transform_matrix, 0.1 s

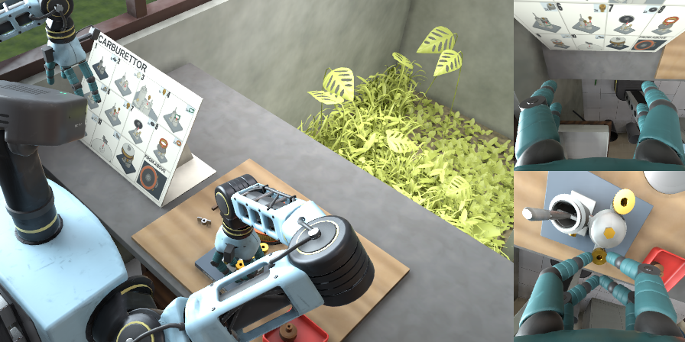R 365 -113 102, 1 -1 -100, 37 -93 1, 16, tips 19 -16 130, 19 16 130, -19 6 127, -19 -6 127. L 371 432 274, 0 0 -100, 0 -100 0, 112, tips 19 66 131, 19 -66 131, -19 -66 131, -19 66 131. Base. Camera -143 -593 1054, 55 48 -69, 69 -73 4
right matrix: 0.927 0.374 0.005 0.365 0.374 -0.927 -0.006 -0.113 0.003 0.007 -1.000 0.102; gripper: 0.016; thumb: 0.019 -0.016 0.130; index: 0.019 0.016 0.130; middle: -0.019 0.006 0.127; ring: -0.019 -0.006 0.127
left matrix: 1.000 0.000 -0.003 0.371 0.000 -1.000 -0.001 0.432 -0.003 0.001 -1.000 0.274; gripper: 0.112; thumb: 0.019 0.066 0.131; index: 0.019 -0.066 0.131; middle: -0.019 -0.066 0.131; ring: -0.019 0.066 0.131
base: 0.000 0.000 0.000

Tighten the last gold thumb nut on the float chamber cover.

right matrix: 0.998 -0.070 -0.002 0.364 -0.070 -0.998 -0.001 -0.105 -0.002 0.001 -1.000 0.103; gripper: 0.002; thumb: 0.019 -0.013 0.129; index: 0.019 0.011 0.128; middle: -0.019 0.004 0.126; ring: -0.019 -0.004 0.126
left matrix: 1.000 0.000 -0.001 0.371 0.000 -1.000 -0.001 0.432 -0.001 0.001 -1.000 0.274
